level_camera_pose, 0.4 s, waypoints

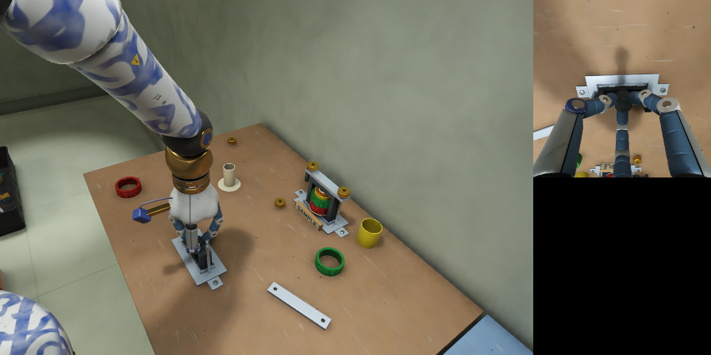R -104 530 440, -1 100 1, -4 -1 100, 17, tips 0 -15 146, 16 8 145, -14 9 146. Base. Camera 1430, 4 64 77, 100 -6 0
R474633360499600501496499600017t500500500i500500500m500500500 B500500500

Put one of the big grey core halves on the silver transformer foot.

R474634360499600501496499600003t501518490i474487483m525486482
